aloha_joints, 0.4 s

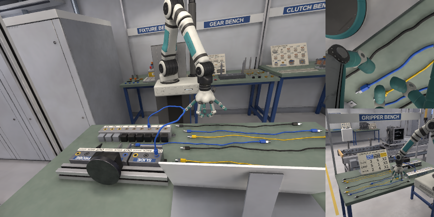R joints -31 15 130 1 35 34, 397 207 77, 0 1 -100, 100 -6 0, 33, tips 0 -25 132, 113 -37 129, 14 20 132, -14 20 132, -113 -37 129. Torso joints 659. Base. Camera 1152 87 473, -90 -14 -41, -10 99 -11
[-0.544, 0.255, 2.273, 0.015, 0.603, 0.588, 0.21, 0.000, -0.025, 0.132, 0.113, -0.037, 0.129, 0.014, 0.020, 0.132, -0.014, 0.020, 0.132, -0.113, -0.037, 0.129, 0.659, 0.000, 0.000, 0.000]

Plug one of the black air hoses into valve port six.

[-0.268, 0.171, 2.423, 0.003, 0.542, 0.322, 0.21, 0.000, -0.025, 0.132, 0.112, -0.036, 0.130, 0.014, 0.020, 0.132, -0.014, 0.019, 0.133, -0.113, -0.037, 0.129, 0.659, 0.000, 0.000, 0.001]
